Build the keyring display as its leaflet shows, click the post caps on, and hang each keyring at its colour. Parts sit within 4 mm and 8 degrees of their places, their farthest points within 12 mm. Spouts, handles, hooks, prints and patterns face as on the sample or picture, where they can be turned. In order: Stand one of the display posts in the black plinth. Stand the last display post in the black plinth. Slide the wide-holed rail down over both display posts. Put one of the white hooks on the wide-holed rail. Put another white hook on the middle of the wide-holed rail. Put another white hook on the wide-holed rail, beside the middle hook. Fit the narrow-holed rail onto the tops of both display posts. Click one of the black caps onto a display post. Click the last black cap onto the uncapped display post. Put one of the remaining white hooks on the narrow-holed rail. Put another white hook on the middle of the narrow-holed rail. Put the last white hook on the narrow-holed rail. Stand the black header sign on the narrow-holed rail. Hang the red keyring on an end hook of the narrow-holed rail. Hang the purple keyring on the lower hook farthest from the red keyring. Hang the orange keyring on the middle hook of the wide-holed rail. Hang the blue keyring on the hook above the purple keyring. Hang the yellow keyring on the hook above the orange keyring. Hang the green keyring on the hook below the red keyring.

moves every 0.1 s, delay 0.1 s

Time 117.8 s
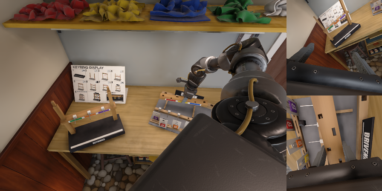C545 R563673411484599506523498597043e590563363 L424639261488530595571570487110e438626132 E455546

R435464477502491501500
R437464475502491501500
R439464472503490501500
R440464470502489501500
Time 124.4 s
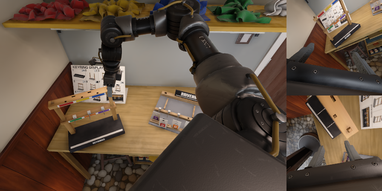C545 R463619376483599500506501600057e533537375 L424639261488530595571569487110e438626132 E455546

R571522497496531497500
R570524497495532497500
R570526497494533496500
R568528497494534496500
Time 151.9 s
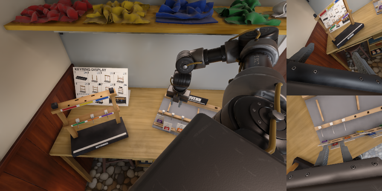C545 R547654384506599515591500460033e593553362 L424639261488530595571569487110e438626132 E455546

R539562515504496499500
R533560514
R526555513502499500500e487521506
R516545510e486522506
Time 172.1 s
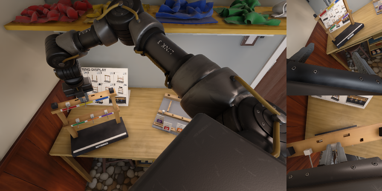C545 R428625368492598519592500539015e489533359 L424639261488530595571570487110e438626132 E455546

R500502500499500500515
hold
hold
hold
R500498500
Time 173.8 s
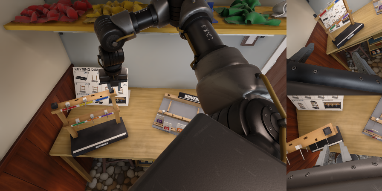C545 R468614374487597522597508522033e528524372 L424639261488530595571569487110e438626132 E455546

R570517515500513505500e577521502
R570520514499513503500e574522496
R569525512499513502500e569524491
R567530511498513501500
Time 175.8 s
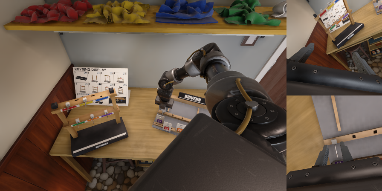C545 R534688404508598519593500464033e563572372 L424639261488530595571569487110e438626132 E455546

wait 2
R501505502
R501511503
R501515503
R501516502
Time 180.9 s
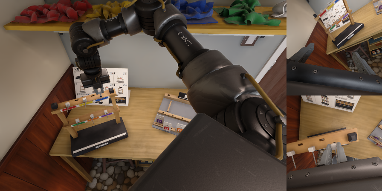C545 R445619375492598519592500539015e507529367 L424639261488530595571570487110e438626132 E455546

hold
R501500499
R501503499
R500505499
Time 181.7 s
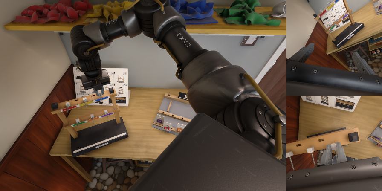C545 R445622375492598519592500539015e507530368 L424639261488530595571569487110e438626132 E455546

R500508500499500500500e498500499
R500509500e497502499
R500509500
R500511500
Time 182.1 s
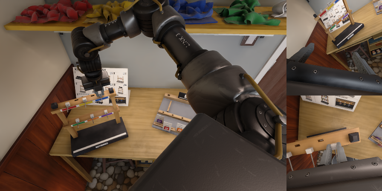C545 R445623375492598519592500539015e506530368 L424639261488530595571570487110e438626132 E455546

R500511500
hold
hold
hold
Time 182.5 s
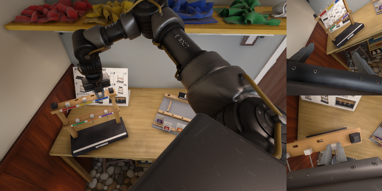C545 R445625375491598519592500539015e506532368 L424639261488530595571570487110e438626132 E455546

R500503500
R500502500500500499515
hold
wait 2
R501497500
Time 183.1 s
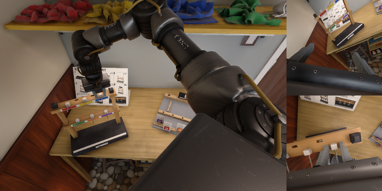C545 R445625375492598519592499539030e506532367 L424639261488530595571569487110e438626132 E455546

R502488498
R503478496
R508472495
R518472495
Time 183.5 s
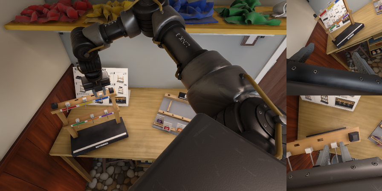C545 R446621374492598519592500539030e507529367 L424639261488530595571569487110e438626132 E455546

R534476497499498500500
R549481498499497499500
R560488500499495499500
R564492500499493498500e560493508
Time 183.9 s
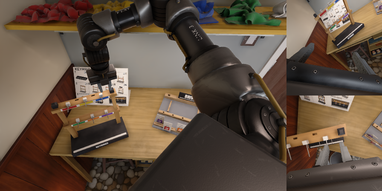C545 R457612373492598518591500541030e519523370 L424639261488530595571569487110e438626132 E455546

R565497500499491498500
R563501500499489497500
R563506500499489497500
R563511501499488497500
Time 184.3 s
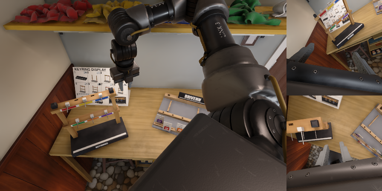C545 R481610373492598517586498551030e543522372 L424639261488530595571569487110e438626132 E455546

R562517501498488497500
R560523502498488497500
R557528503498489497500e555527490
R554532504498489497500e552528487
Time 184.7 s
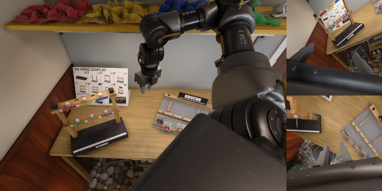C545 R505616374493599514577497564030e567531371 L424638261488530595571570487110e438626132 E455546

R550536505498490498500e549529484
R548540507498490498500
R546542510498491499500
R545543513498491499500
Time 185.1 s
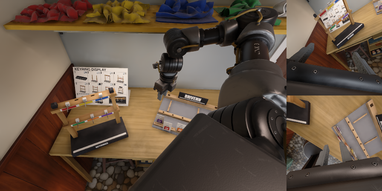C545 R525629376494599510567497574030e586542366 L424638261488530595571569487110e438626132 E455546

R544544516498492499500
R543543518498493499500
R542542521498494500500
R540540525499494500500
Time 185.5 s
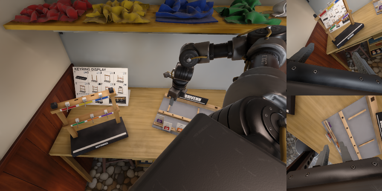C545 R542646382494600506558498581030e597551359 L424638261488530595571570487110e438626132 E455546

R539539527
R537536528500498500500e498509501 Le500499500
R530529524
R522521519
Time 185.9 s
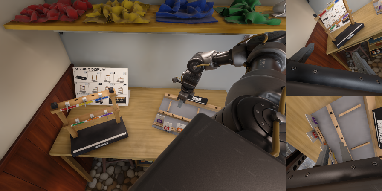C545 R557661391494600504554500584030e599555358 L424638261488530595571569487110e438626132 E455546

R512511511
hold
hold
R499500499
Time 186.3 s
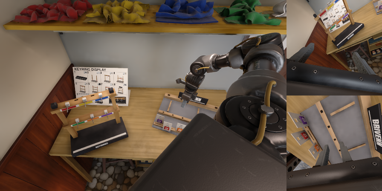C545 R563667396494600504554500584030e598556359 L424638261488530595571569487110e438626132 E455546

hold
hold
B504500496
B517500483
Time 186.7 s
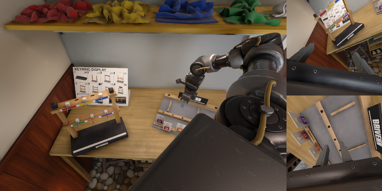C545 R563667397494600504554500584030e598557359 L424638261488530595571569487110e438626132 E455546

B533499466
R499501503 L497501504 B544498453
B546498452
L499501504 B540499460
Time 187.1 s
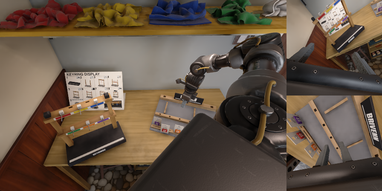C545 R562666397494600505554499584030e597557360 L423638262487530595571570488110e437626133 E455546

R502500499 B524499475
hold
R503496494 L505497492
hold
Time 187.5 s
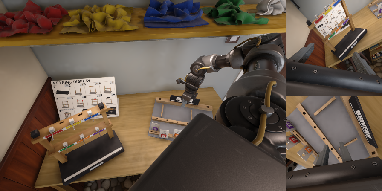C545 R564667396494600504554500584030e599556357 L424639261488530594571569487110e439626130 E455546

hold
R497502503 L496502504
hold
hold
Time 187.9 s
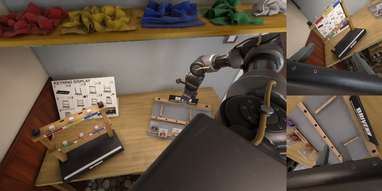C545 R563667397494600504554500584030e598556359 L424638261488530595571569487110e438626132 E455546

hold
hold
hold
hold
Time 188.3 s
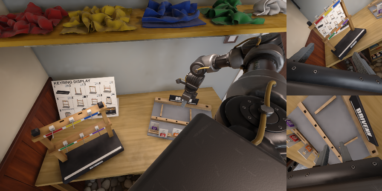C545 R562667397494600504554500584030e597557359 L424638262488530595571570487110e437626133 E455546

R505507507500499500500
R513514512501497501496
R520520521502492504500
R522522529503487506500e490514506
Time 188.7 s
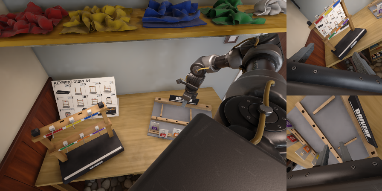C545 R565669398494600504553500585026e597557359 L424638261488530595571569487110e438626132 E455546

R521517537503484507500e487516506
R517511540503482506500e480517511
R513501544503483505500
R509496545502484504500
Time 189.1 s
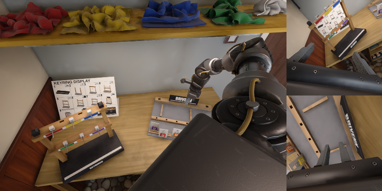C545 R572676411484599505535501594026e591563362 L424638261488530595571570487110e438626132 E455546

R505498537501490503500
R501504526
R500505513
hold
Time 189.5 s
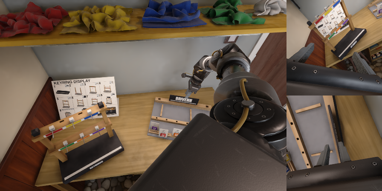C545 R574676425479598504521501598026e579571367 L424638261488530595571569487110e438626132 E455546

hold
hold
hold
hold
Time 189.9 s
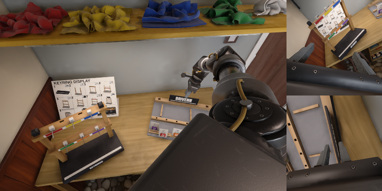C545 R574676427479598504521500598026e577572368 L424638261488530595571570487110e438626132 E455546

hold
hold
R500500500
hold
R499500500
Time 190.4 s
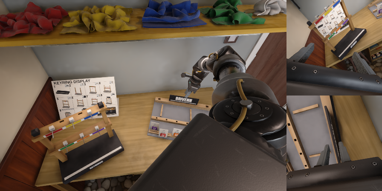C545 R574676427479598504521500598026e577572368 L424638261488530595571570487110e438626132 E455546

hold
hold
R499507500500499500500
R498514500
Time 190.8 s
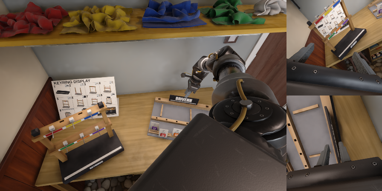C545 R574677427479598504521500598026e577572368 L424638261488530595571569487110e438626132 E455546

R497520500
R496521501
R496520501501500499500
R496517501
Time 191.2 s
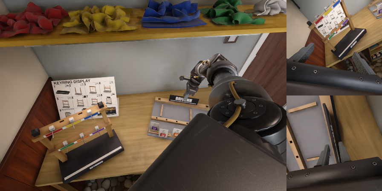C545 R573684427479598504520500598026e573580367 L424638261488530595571569487110e438626132 E455546

R498510500
R499504500500500500500
R500500500
R500500500500500500474
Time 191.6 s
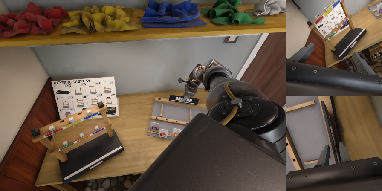C545 R572687427480598504520500598026e569585366 L424638261488530595571570487110e438626132 E455546

hold
hold
hold
hold
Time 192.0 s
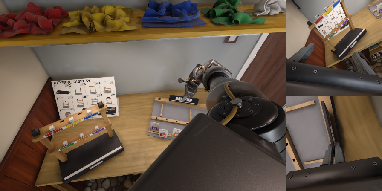C545 R572688427480598505520500598006e569585366 L424638261488530595571570487110e438626132 E455546

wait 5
R501499499
hold
hold
hold
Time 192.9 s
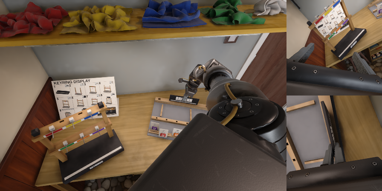C545 R572687427480598505520500598005e570585366 L424638261488530595571569487110e438626132 E455546

R500489500
R499478499
R495467492500499500500
R490465480
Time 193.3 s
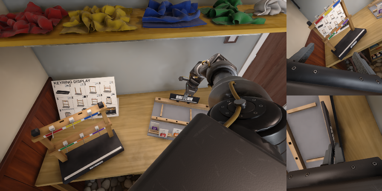C545 R572682427480598505520499598005e572580367 L424638261488530595571569487110e438626132 E455546

R480464463499498500500
R473466450498497499500
R467467442498496499500
R465468440497496498500
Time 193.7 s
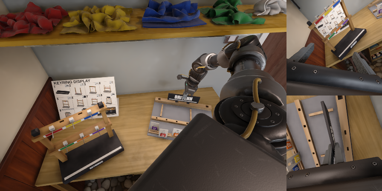C545 R564669413481598504517500598005e588561364 L424638261488530595571570487110e438626132 E455546

R463469440497496498500
R463470440496496497500
R463469441496497497500
R462467442495497497500
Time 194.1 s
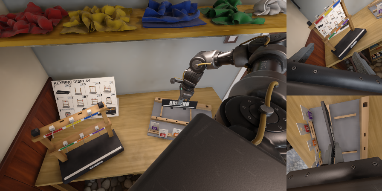C545 R551657389484599500512502599005e600555357 L424638261488530595571570487110e438626132 E455546

R462465444495496497500
R461462446496495497500
R460458450496495497500
R460454455496494498500
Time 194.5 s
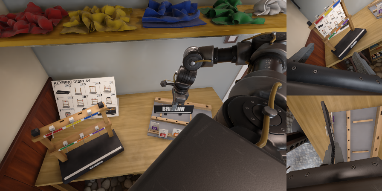C545 R537643368488599495507506600005e600554357 L424638261488530595571570487110e438626132 E455546

R460449461496494499500
R459446467496493499500e463478523
R457442474497492500500e458465522
R455441480498491500500e453449518
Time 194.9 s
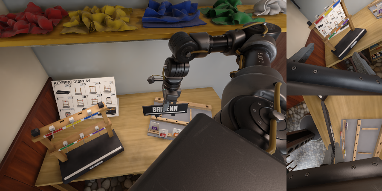C545 R522624354490599490498510600005e590549364 L424638261488530595571570487110e438626132 E455546

R452441487498490501500e452440511
R449444492499489501500e453438506
R442450496500489503500e449448503
R437458497501488503500e445457502
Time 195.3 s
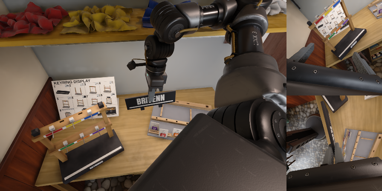C545 R504602350490599488484510598005e572528369 L424638261488530595571570487110e438626132 E455546

R431470498501488504500e439468501
R426480498501488504500e435476500
R425493496502488504500e433486499
R424501495502488505500e430494496
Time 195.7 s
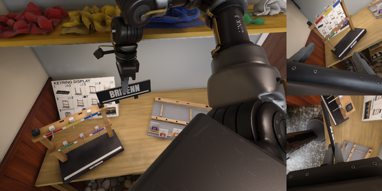C545 R477591349488598488469508595005e549514369 L424638261487530595571570487110e438626132 E455546

R424509493503489505500e432500494
R425514493503490505500
R427520492502490504500
R429523493502491503500
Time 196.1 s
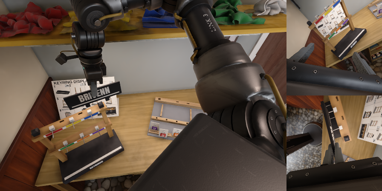C545 R449595346485598489455503589005e522513366 L424638261487530595571570487110e438626132 E455546

R433526493501493502500
R440528493501495502500
R456527494501497502500
R473524497
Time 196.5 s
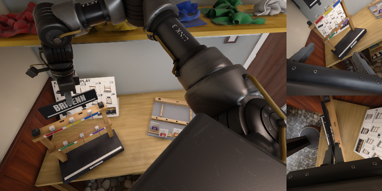C545 R424604342484598488446501584005e498519359 L424638261488530595571569487110e438626132 E455546

R488518500
R497514501
R501507501
hold
